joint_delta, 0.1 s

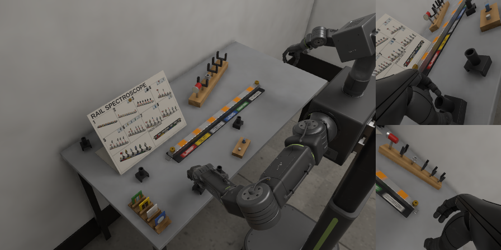R joints 99 95 -99 124 69 -58 35, 438 -390 212, 0 0 -100, 100 0 0, 37, tips 13 15 105, 20 64 105, 6 64 105, -8 34 56, -18 33 50. L joints 68 98 -103 118 85 -21 -14, 368 386 54, 0 0 -100, -87 50 0, 21, tips 13 -16 104, 13 -62 106, 5 -36 62, -8 -34 55, -17 -33 50. Torso joints 783. Base. Camera -100 952 1113, 48 -52 -71, -73 -68 -1

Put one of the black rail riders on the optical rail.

R500501500501500500500501t500500500i500500500r500500500l500500500 L492491492491488517507499t500500500i500500500m500500499r500500500l499500500 B500500500
